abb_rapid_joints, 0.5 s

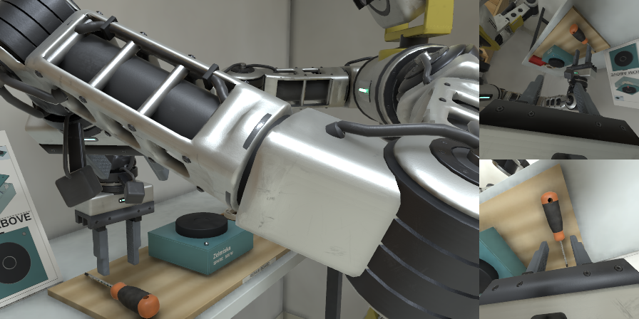R joints 90 -17 -108 43 -77 78 -86, 492 118 77, 0 0 -100, 58 82 0, 43. L joints 50 71 -31 98 128 -90 -61, 403 266 264, 0 -78 -62, 100 0 -1, 60. Torso joints 412. Base. Camera 220 721 368, 13 -97 -19, -99 -13 0
T_ROB_R: MoveAbsJ [90.1,-17.5,-107.6,42.8,-77.0,78.0,-85.9], vmax, fine, tool0;
T_ROB_R: g_MoveTo 42.8;
T_ROB_L: MoveAbsJ [50.0,70.5,-30.8,98.5,127.7,-89.8,-60.5], vmax, fine, tool0;
T_ROB_L: g_MoveTo 60.0;
Set_torso [412.5];
Set_base [0.0,0.0,0.0];

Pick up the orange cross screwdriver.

T_ROB_R: MoveAbsJ [89.1,-17.4,-108.1,42.7,-77.5,77.1,-85.9], vmax, fine, tool0;
